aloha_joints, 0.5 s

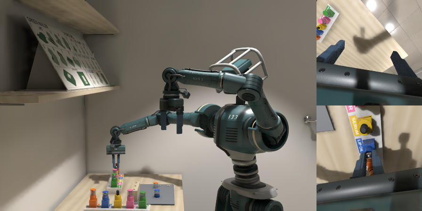R joints 89 74 -111 51 -77 74 -93, 402 -665 965, -2 -1 -100, 93 -37 -1, 15. L joints 132 23 -113 76 127 -96 47, 488 130 1289, 0 0 -100, 0 100 0, 110. Torso joints 488. Base. Camera 1217 1366 1485, -48 -88 -7, -88 48 0
[2.301, 0.406, -1.968, 1.318, 2.225, -1.680, 0.813, 1.00, 1.559, 1.296, -1.934, 0.893, -1.350, 1.288, -1.620, 0.13, 0.488, 0.000, 0.000, 0.000]

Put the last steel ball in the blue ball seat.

[2.301, 0.406, -1.968, 1.319, 2.225, -1.680, 0.813, 1.00, 1.546, 1.291, -1.935, 0.886, -1.342, 1.277, -1.623, 0.39, 0.488, 0.000, 0.000, 0.000]
